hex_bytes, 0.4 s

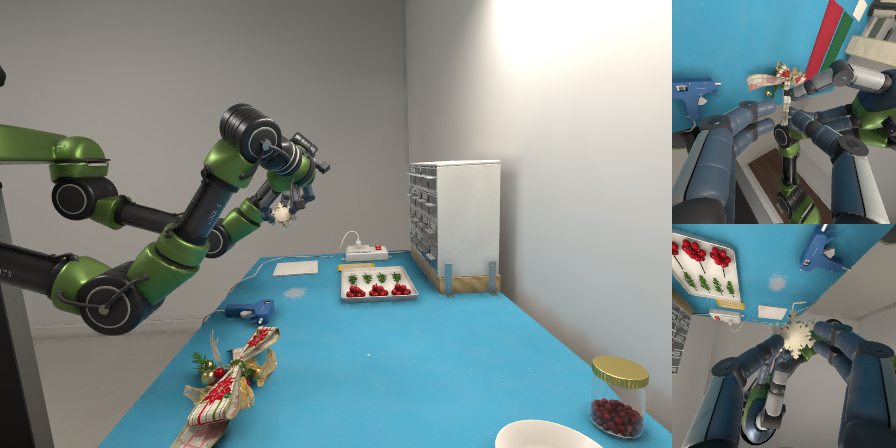R -105 93 765, -19 67 71, -94 9 -33, 31, tips 0 -8 145, 12 40 147, -12 40 147. L -112 75 806, -12 71 -69, 13 -68 -72, 17, tips 0 17 144, 12 -17 145, -12 -17 145. Camera 364, -1 17 99, 100 6 0

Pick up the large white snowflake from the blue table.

800800800800800800DDB8008008008008008008008008007FD8038A2800800800CDA80082F8148007CF80E8007CF80E
